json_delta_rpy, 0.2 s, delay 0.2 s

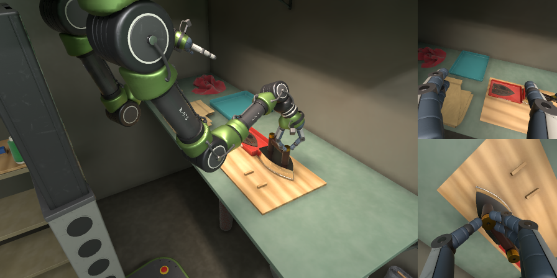R 629 -204 1042, 0 0 -100, -73 69 0, 15, tips 0 -17 144, 12 12 145, -12 17 146. L 549 222 1334, 82 0 -58, 0 -100 1, 126, tips 0 75 145, 12 -74 147, -12 -74 147. Base. Camera -109 -708 1646, 49 68 -55, 79 -61 -4

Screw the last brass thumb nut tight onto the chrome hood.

{"right": {"position": {"x": -0.1, "y": -0.1, "z": -0.3}, "grip": 0.06, "thumb": {"thumb_x": 0.0, "thumb_y": -13.4, "thumb_z": 6.0}, "index": {"index_x": 0.0, "index_y": 7.4, "index_z": 4.2}, "middle": {"middle_x": 0.0, "middle_y": 16.3, "middle_z": 7.1}}}
